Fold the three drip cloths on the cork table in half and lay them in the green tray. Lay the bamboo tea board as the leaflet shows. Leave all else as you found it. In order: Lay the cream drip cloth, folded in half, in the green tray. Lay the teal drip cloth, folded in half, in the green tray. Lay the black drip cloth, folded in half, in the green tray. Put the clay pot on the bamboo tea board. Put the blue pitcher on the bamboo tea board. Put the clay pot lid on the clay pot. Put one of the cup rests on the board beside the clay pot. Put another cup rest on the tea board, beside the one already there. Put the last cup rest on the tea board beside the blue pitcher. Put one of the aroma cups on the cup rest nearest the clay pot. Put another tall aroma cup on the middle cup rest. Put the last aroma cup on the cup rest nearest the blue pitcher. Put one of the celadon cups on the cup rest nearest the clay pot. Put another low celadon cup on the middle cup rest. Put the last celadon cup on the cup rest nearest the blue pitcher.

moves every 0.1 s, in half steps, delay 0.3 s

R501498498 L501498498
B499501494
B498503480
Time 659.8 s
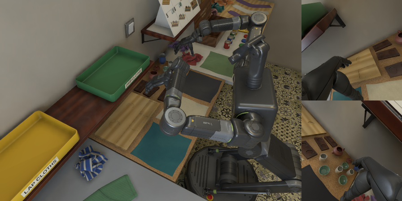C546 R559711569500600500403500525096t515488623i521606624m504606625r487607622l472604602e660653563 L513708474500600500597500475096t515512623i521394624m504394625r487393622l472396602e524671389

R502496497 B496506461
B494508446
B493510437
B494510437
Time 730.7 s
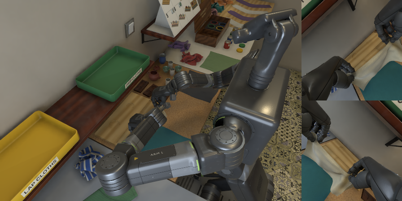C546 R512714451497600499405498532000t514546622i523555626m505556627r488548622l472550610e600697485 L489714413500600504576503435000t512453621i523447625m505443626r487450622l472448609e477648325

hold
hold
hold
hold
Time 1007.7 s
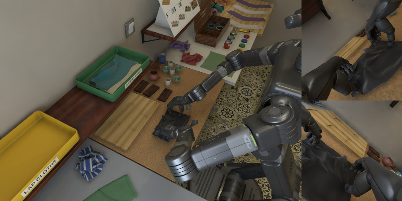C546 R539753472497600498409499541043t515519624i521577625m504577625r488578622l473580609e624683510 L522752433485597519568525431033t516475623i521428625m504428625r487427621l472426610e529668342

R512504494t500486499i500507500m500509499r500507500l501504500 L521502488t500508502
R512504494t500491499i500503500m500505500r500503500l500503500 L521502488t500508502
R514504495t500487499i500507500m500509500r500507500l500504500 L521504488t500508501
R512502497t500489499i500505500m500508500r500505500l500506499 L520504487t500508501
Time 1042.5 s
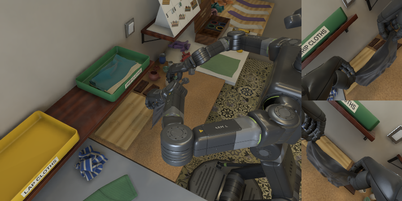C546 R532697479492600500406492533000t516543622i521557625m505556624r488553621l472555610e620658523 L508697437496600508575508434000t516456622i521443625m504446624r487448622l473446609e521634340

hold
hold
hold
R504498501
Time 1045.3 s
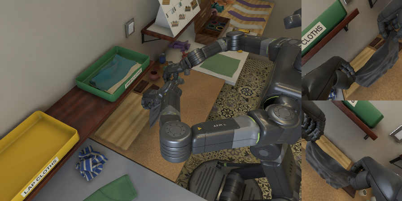C546 R528702482492600500406492533000t516543622i521557625m505556624r488553621l472555610e619659522 L503701440496600508575508434000t516456622i521443625m504446624r487448622l473446609e521636343

R507532498 L506532499
R511530496 L509530494
R514530491 L516530492
R517528490 L518528489e502514497
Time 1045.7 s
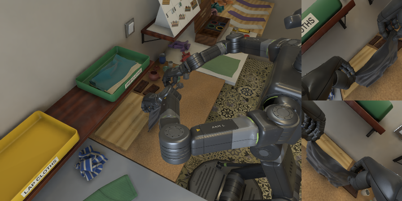C546 R528708482492600500406492533000t516543622i521557625m505556624r488553621l472555610e619662521 L503708440495600508575509434000t516456622i521443625m504446624r487448622l473446609e521639344

R518528489 L518528489e502510501
R520526490 L518524489e502512497
R521526488 L520526490498500499500
R521524488498500499500 L521524488
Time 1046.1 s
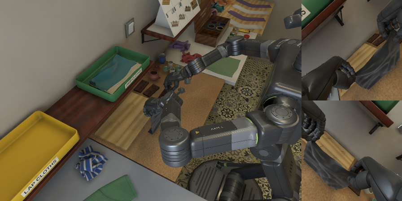C546 R530714481492600500406492533000t516543622i521557625m505556624r488553621l472555610e621666520 L506714439495600508575509434000t516456622i521443625m504446624r487448622l473446609e521643343

R521524488 L521524488498500499500
R524522488 L522522487
R525522486e508508499 L525522486500500497500
R522520487500500497500 L525520486
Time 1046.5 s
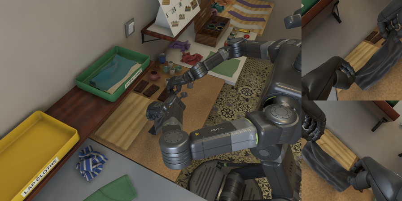C546 R534720478492600500406492533000t516543622i521557625m505556624r488553621l472555610e623669520 L509719437495600507575508434000t516456622i521443625m504446624r487448622l473446609e522646343

R522522487 L524522488498500499500
R525522486 L522522487
R525522486 L524522488
R525518486 L526520485498500499500
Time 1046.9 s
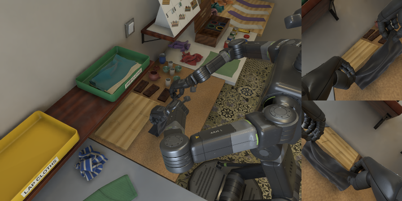C546 R538724476493600500406494533000t516543622i521557625m505556624r488553621l472555610e625671520 L514724434497600507575507434000t516456622i521443625m504446624r487448622l473446609e523649341

R526520485498500499500 L525518486
R525518486 L524518485
R526518485500500497500 L526518485e504510495
R526516485 L528516486498500499500
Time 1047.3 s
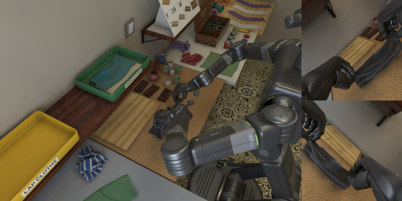C546 R543729473493600499406494533000t516543622i521557625m505556624r488553621l472555610e627673519 L518729431497600506575506434000t516456622i521443625m504446624r487448622l473446609e524652340

R526516485 L528514486
R526514485 L526514485
R528512483498500499500 L528514483500500497500
R525510486e507504500 L526512485
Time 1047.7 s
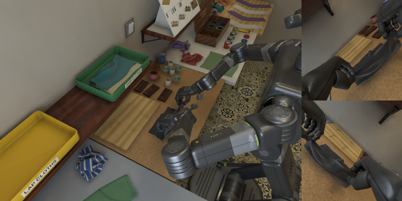C546 R548733470495600499406496533000t516543622i521557625m505556624r488553621l472555610e630676519 L523732429498600505575505434000t516456622i521443625m504446624r487448622l473446609e524654339

R524510488 L522508487
R517506490501500498500 L517506490
R513504492 L512504494
L508502496
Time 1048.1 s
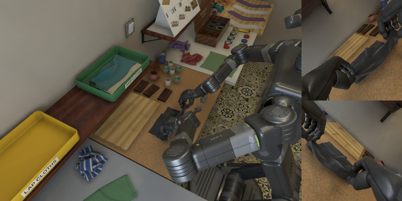C546 R552736468495600498406496533000t516543622i521557625m505556624r488553621l472555610e632678518 L528735426499600505575504434000t516456622i521443625m504446624r487448622l473446609e526657337

hold
hold
R503498500
hold
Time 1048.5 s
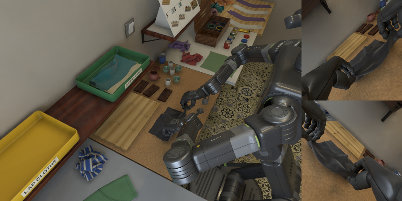C546 R554737466496600499406497533000t516543622i521557625m505556624r488553621l472555610e632679518 L530736425499600505575504434000t516456622i521443625m504446624r487448622l473446609e526658336

R502500501 L499498502
R498502503500500503500 L495500504
R491504506 L491502506500500503500
R487504508501500506500 L487504508504500505500
R486504509501500506500 L484506511504500505500
R486506509502500507500 L482506511504500505500e498502509
R484508511502500507500 L482506511504500505500e498502509
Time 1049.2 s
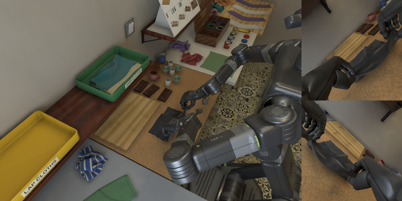C546 R554737467495600499406496533000t516543622i521557625m505556624r488553621l472555610e633679518 L529737425499600505575504434000t516456622i521443625m504446624r487448622l473446609e526658337

R484508511502500507500 L482506511506500505500e500502507
R486506509502500507500 L482506511505500504500e501506506
R484506508502500507500 L482506511504500505500
R484506508502500507500 L482506511504500505500
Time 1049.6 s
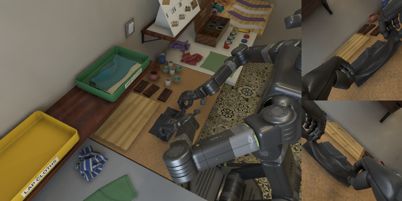C546 R550739469491600500406492533000t516543622i521557625m505556624r488553621l472555610e632680517 L525738427495600507575509434000t516456622i521443625m504446624r487448622l473446609e526659338

R484506511 L483504510505500506500
R484508511501500506500 L482504511505500506500
R486508509502500507500 L484506511505500504500
R487510508502500507500 L482508511505500504500
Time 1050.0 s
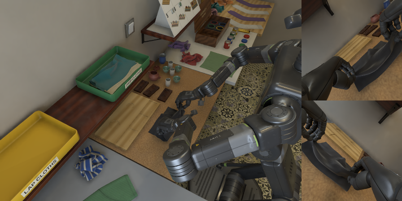C546 R547740471487599502406487533000t516543622i521557625m505556624r488553621l472555610e632681517 L521740430492599510575512435000t516456622i521443625m504446624r487448622l473446609e526660339

R486510509502500507500 L482510511505500506500
R486512509502500507500 L482510511507500508500
R488514509502500507500 L484510511505498506500
R490514507502500507500e496504495 L487512508505498506500
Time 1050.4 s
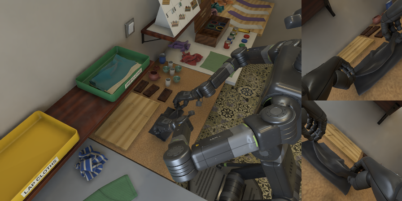C546 R543742473483599503407483533000t516543622i521557625m505556624r488553621l472555610e632682516 L517741432489599513574517435000t516456622i521443625m504446624r487448622l473446609e527662340

R491516506 L491514506505500506500
R492516504501500506500 L492518504505500506500
R496518502502500504500 L493520502505500506500e505514506
R499516502502500504500 L499520502504500505500
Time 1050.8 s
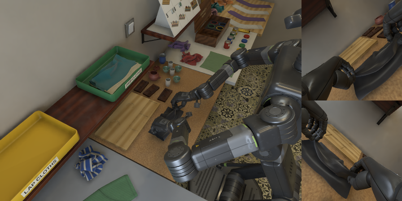C546 R540745475479598504408479532000t516543622i521557625m505556624r488553621l472555610e632683514 L513744434485597517574522436000t516456622i521443625m504446624r487448622l473446609e528665341

R503514500 L504518498
R503510500 L507514498
R504506498 L508510496
hold
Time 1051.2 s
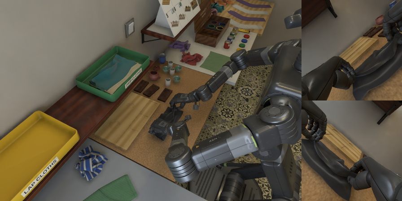C546 R538749475477597505408476532000t516543622i521557625m505556624r488553621l472555610e632685513 L512748435481596520573527437000t516456622i521443625m504446624r487448622l473446609e529668342

L504500498
hold
hold
hold
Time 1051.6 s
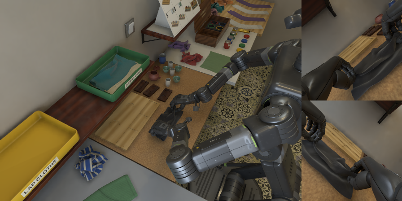C546 R539751475477597505408476532000t516543622i521557625m505556624r488553621l472555610e632686512 L513751435481596520573527437000t516456622i521443625m504446624r487448622l473446609e530670342

Lt501491497i499507498
Rt501509497i500493498m500498499r500501500l500501500 Lt501493497m501501499r500499500l500499500
Rt500502499i500496499m499500500r500503500l500503500 Lt500499499i500503499m500499500r500496500l500497500
Rt499492502i500503501m500505501r500508500l499508500 Lt500509502i500497500m500494501r500492500l500494500
Rt499489502i500505500m500506501r500509500l500508500 Lt499511502i500495500m500493501r500492500l500494500
Rt499489502l500506500 Lt500512502i500494501m500494501r500493500l500493500
Rt500494501i500503500l501503500 Lt500506501i500497501l500495500
Rt500498500
hold
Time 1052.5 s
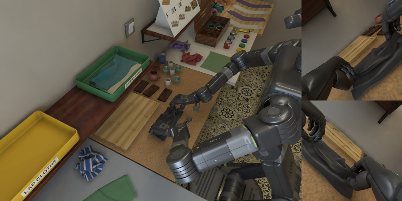C546 R539751475477597506408476532007t515537624i521559625m504560625r488559621l472561610e632686512 L513751435481596520573527437007t515463623i521441625m504441625r487441621l473441609e530670342

Rt500497500i500503500m500503500r500503500l500503500 Lt500502500i500497500m500497500r500497500l500496500
Ll500497500
Rt500498500i500502500
hold
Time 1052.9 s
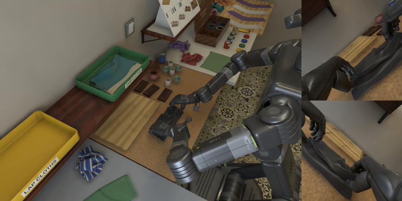C546 R539751475477597506408476532016t515531624i521562625m504562625r488563621l473564610e632686512 L513751435481596520573527437016t515469624i521438626m504438625r487438621l473436609e530670342

Rt500497500i500502500m500502500r500503500l500503500 L503496500t500503500i500498500m500497500r500497500l500497500
R503496500
R503488500498500499500t500497500i500503500m500503500r500503500l500503500 L503490500498500499500t500503500i500497500m500497500r500497500l500497500
R500478500498500496500 L501482498496500495500t500502500
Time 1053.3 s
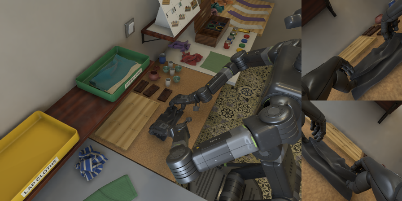C546 R539751475477597506408476532021t515529624i521565625m504565625r488565621l473567610e632686512 L513751435481596520573527437021t515471624i521435626m504435625r487435621l473433609e530670342

R500470500499500494500t500498500i500502500m500502500r500502500l500502500 L501474498496500495500t500502500i500498500m500498500r500498500l500498500
R501466498499500494500i500502500 L504470498496500495500t500502500
R504468498499500494500t500498500i500502500m500502500r500502500l500502500 L507472498494500495500t500502500i500498500m500498500r500498500l500498500
R505472496496500495500 L508476496494500495500
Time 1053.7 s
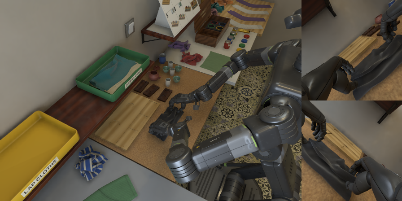C546 R539748475478597505408478532027t515526624i521568625m504568625r488569621l473570610e632685513 L513749435483597519573525437027t515474624i521432626m504432625r487431622l473430609e529669342

R510478493496500495500t500498500i500502500m500502500l500502500 L512480494495500494500t500502500i500498500m500498500r500498500l500498500
R517484488498500493500i500501500r500501500e495488506 L519484492495500494500m500499500
R519488484498500493500i500501500m500501500l500502500e494490505 L524486491493500492500m500499500
R519492482498500493500 L526492489493500492500t500501500l500499500
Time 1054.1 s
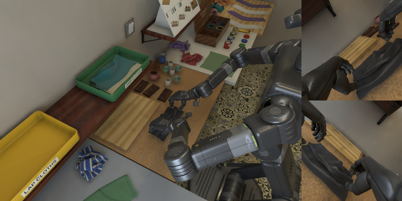C546 R540743475482598503407482533031t515524624i521570625m504570625r488571622l473572610e631682515 L514744434486598515574520436031t515476624i521430626m504430625r487429622l473428609e528665342

R519498484498500493500 L524498491495502494500
R516504485498500493500 L522502491495502494500
R514512488499500492500 L519506492495500494500e496494505
R513516490498500493500 L516510492494500495500
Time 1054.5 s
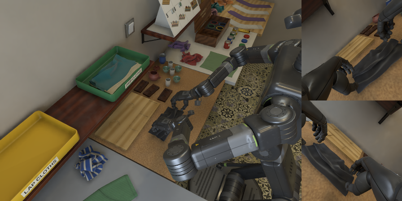C546 R543741472486599502407486533033t515523624i521571625m504571625r488572622l472574610e630680516 L518742432491599511575514435034t515477624i521429626m504429625r487428622l472426609e527662341

R512516491498500493500 L514510495495500496500
R509514494 L511508496497500498500
R504508495 L508506499
R502502497 L506502499498500499500
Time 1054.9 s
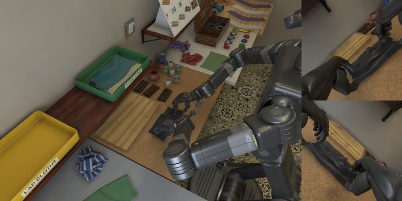C546 R546744470491600500406491533033t515523624i521571625m504571625r488572622l472574610e630681515 L522744430495600508575509434034t515478624i521429626m504429625r487428622l472426609e526662341

hold
hold
hold
R503502500 L501502498
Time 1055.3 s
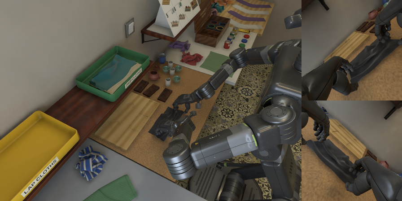C546 R546746469492600500406493533033t515523624i521571625m504571625r488572622l472574610e630682514 L523745430496600506575507434034t515478624i521429626m504429625r487428622l472426609e526662342

R506506499 L501506498
R507512498 L502512497501498498500
R507514498498502499500 L504514498
R505516496 L503516500500498500500
R504516498 L503516500
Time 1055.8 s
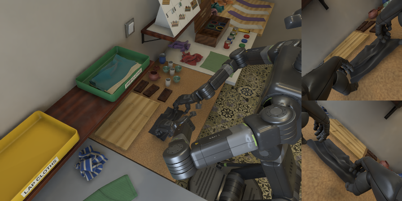C546 R547746469492600500406493533033t515523624i521571625m504571625r488572622l472574610e630682514 L523746430496600506575507434034t515478624i521429626m504429625r487428622l472426609e526663342

R503518500 L501518498
R503518500 L501518498
R501516498 L500514500
R501514498 L502512501
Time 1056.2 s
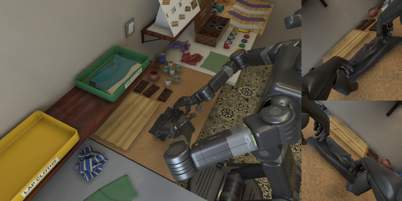C546 R547750468493600499406494534033t515523624i521571625m504571625r488572622l472574610e631684513 L523750430497600506576506435034t515478624i521429626m504429625r487428622l472426609e527665343

R501510498 L502510501
R503506500 L503506500
Rt501500500 L501504498
R502506501
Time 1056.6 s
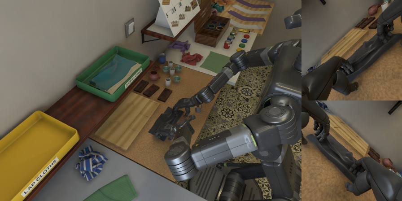C546 R547753468493600499406494534033t514523624i521571625m504571625r488572622l472574610e631685512 L523753430497600506576507435034t515478624i521429626m504429625r487428622l472426609e528667343

Lt501501500
Rt502498501
hold
Lt501501501
hold
Rt501502500i500499500m500499500r500495500l500496500 L501504498t501499501i500502500m500501500r500504500l500504500
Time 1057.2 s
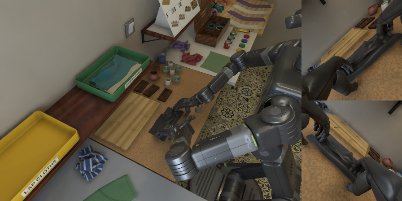C546 R547753468493600499406494534033t514523624i521571625m504571625r488572622l472574610e631685512 L523753430497600506576507435034t514477624i521429626m504429625r487428622l472426609e528667343

R503506500t501507499i500497500m500498500r500494500l500493500 Lt501499500i500501500r500501500l500501500e499498504
R506506499502500501500t501512498i500494499m500496499 L502504497t501498500i500502500r500504500l500504500
R506506499t502517496i499492498m500495498r500497500 L505504496t501494499i500504499m500502500r500505500l500506500
R504506501503500502500t502514497m500496499r500498500l500498500 L506504495502500501500t501489497i500506498m500503499
R504506501502500504500t502513496i500495499m500496499r500498500l500498500 L505504496502500504500t502484496i500509498m500505499r500504500
Rt500504499m500497500r500497500l500497500e502500501 L502504497t502487497i500505499m500503499
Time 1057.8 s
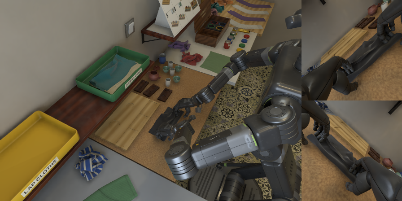C546 R548753468493600499406494534028t514525624i521568625m504569625r488566622l472568610e631685512 L523753430497600506576507435032t515476624i521430626m504429625r487430622l472428609e528667344

R507500498500500503500t500504499i500497500m500497500 L504500498t501491498i500505499m500503499r500502500l500501500
R507500498t499489504i500504502m500501501r499500500l500500499 L506500495502500501500t500494498i500504499m500504499r500502500l500502500
R508500499t499490504r500499500l500499500 Lt500495499r500502500l500503500
Rt500498501i500501500m500500501r500498500 Li500503500m500503500r500502500
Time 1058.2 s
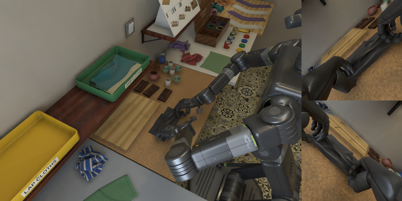C546 R548754468491600500406492534007t516541620i521561623m504565624r488564622l472566610e632686512 L524754429495600507576508435012t516462621i521439624m504433624r487436622l472434609e529668343

R506502499t501508498i500494499m500497500l500498500 Lt500498500i500503500m500503500r500502500l500502500
Rt501510497i500493498m500496499 Lt500498500r500503500l500502500
Rm500496499r500499500l500498500 Lt500499500m500503500l500503500
Rt498487504i500504502m500498501r500503500l500503500 Lt500502501i500501500m500502500r500503500
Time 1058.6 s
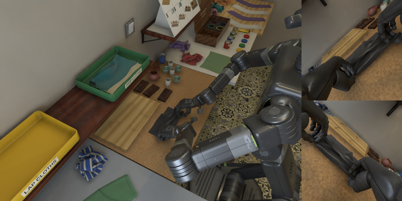C546 R549754468490600500406491534013t516537622i521564625m504566625r488562622l472564609e632686512 L524754429495600508576509435003t516457620i521442623m504436624r487438622l472437609e529668342

Rt498484504i500505502 Lt499504502i500500501m500501501
Rt498485504i500505502 Lt499506502i500499501l500501500
Rt499489502 Lt499505502i500498501r500501500l500501500
Rt499489502 Lr500502500l500502500
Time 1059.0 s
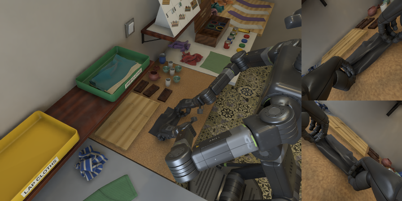C546 R549754468490600501406491534003t516543621i521559624m504564624r488561622l472563609e632686512 L524754429495600508576509435002t516458621i521443624m504438624r487441622l472440609e529668342

Rt499489502i500500499 Lt500503501
Rt499488502 L504500498t500504501
R510506497 L505502496
R512506497t499488502 L506502495
R515506496t499488502m500501500 L508502493
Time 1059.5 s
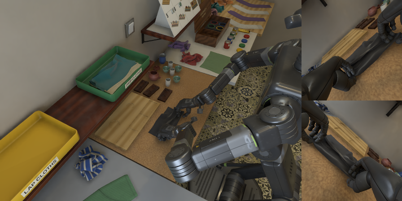C546 R549753468490600500406491534014t515534623i521564626m504563625r488564622l472566609e632686512 L524754429495600508576509435008t516462623i521441625m504438625r487444622l472442609e529668342

R515506496t500497502i500498501m500498500r500498500l500498500 L508502493i500499500r500499500
R515506496t500501500i500499500m500498499r500495500l500494500 L506502495t499504501r500497500l500498500
R512506497t500506499i500497499m500496499r500495500 L505502496t499501501i500501500m500504500l500497500
R510506497t501511497i500493498m500494499r500495500l501495500 L505502496t500499500m500501500r501500500l501500500
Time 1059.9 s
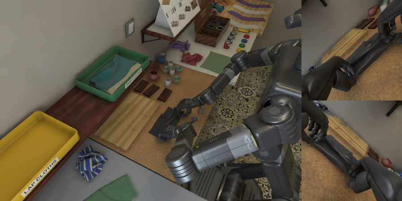C546 R549753467490600500406491534016t515532623i521563625m504563626r488564622l472566609e633686512 L525754428495600508576509435009t516463623i521441625m504438625r487444622l472442609e529668342

Rt501512496i500493498m500494498 Lt501492498i500505499m500502499r500502500l500501500
Lt501487495i500508497m500504498r500503500l500503500
Ri500496499m500495499r500498500l500498500 Lt501488496
hold
